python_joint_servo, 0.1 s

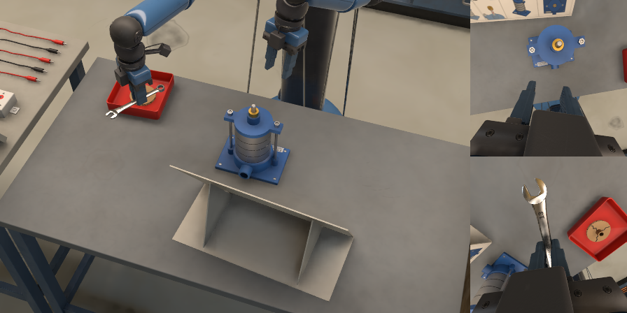R joints 12 16 85 0 -101 24, 523 -305 187, 0 1 -100, -58 -81 0, 12. L joints -29 2 123 -2 -112 8, 414 38 297, 20 -8 -98, -35 -94 1, 42. Torso joints 842. Base. Camera 1529 327 1426, -57 -21 -79, -33 95 -1
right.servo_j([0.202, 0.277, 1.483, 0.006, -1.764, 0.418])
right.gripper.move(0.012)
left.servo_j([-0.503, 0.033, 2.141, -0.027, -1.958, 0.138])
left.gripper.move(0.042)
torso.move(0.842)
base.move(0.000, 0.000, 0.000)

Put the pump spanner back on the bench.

right.servo_j([0.259, 0.372, 1.403, 0.005, -1.780, 0.212])
right.gripper.move(0.000)
left.servo_j([-0.503, 0.029, 2.148, -0.027, -1.966, 0.138])
